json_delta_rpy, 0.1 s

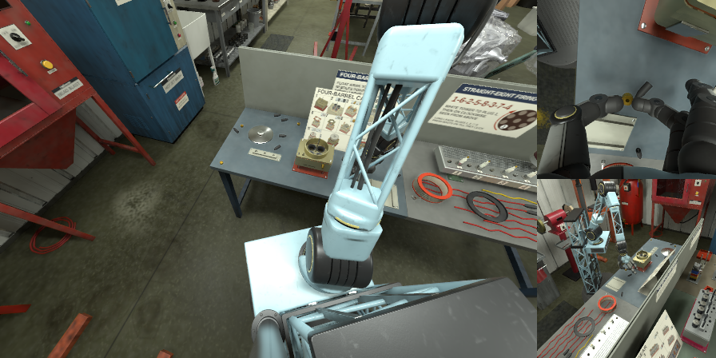R 403 -325 887, 6 -1 -100, 96 -29 6, 12, tips 0 -17 157, 30 103 172, 0 18 159, -30 108 170. Base. Camera 9 188 1615, 54 -12 -83, -22 -98 0

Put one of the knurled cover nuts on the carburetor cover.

{"arm": {"position": {"x": 4.9, "y": 6.5, "z": 9.1}, "rotation": {"roll": 0.0, "pitch": 0.0, "yaw": -3.8}, "grip": 0.00, "index": {"index_x": 0.0, "index_y": -2.0, "index_z": 0.7}, "middle": {"middle_x": 0.0, "middle_y": -0.5, "middle_z": -1.0}}}
